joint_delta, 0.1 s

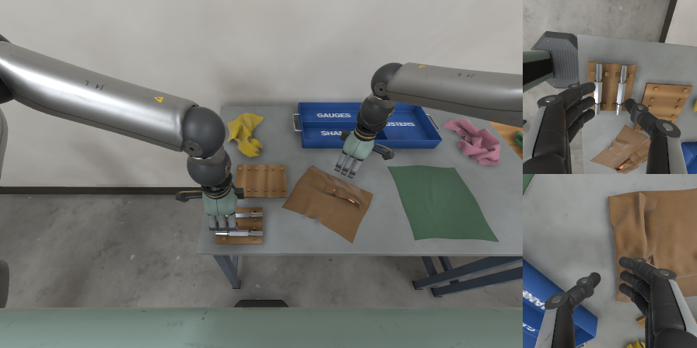R joints 95 40 -113 84 -71 6 -12, 582 -291 76, 0 -1 -100, -82 57 0, 28, tips 0 -23 145, 23 22 146, 0 23 146, -23 20 147. L joints 103 25 -112 129 -71 -5 12, 391 92 120, 7 0 -100, 100 1 7, 43, tips 0 31 145, 23 -30 147, 0 -30 147, -23 -30 147. Torso joints 812. Base. Head 0 54. Camera 129 -1 668, 58 0 -81, 0 -100 0

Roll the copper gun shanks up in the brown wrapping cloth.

R496496498482505502488494t500502500i500497500m500497500r500498500 L500500500501500500500501t500500500i500500500m500500500r500500500 B500500500 E499500
